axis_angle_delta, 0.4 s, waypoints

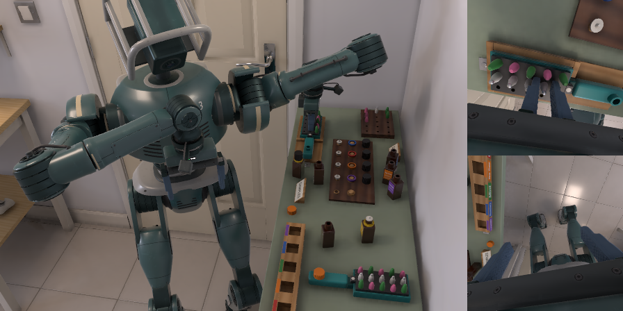R 288 20 242, 0 0 -100, 0 -100 0, 110. L -132 470 46, 0 1 -100, 90 -43 -1, 18. Base. Camera 1098 -28 952, -78 14 -61, 23 97 -7

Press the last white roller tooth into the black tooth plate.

right position: 0.0 0.0 0.0
left position: -0.1 0.0 0.2; rotation: 0.69 0.72 0.07 0.4; gripper: 1.4
base: 0.0 0.0 0.0
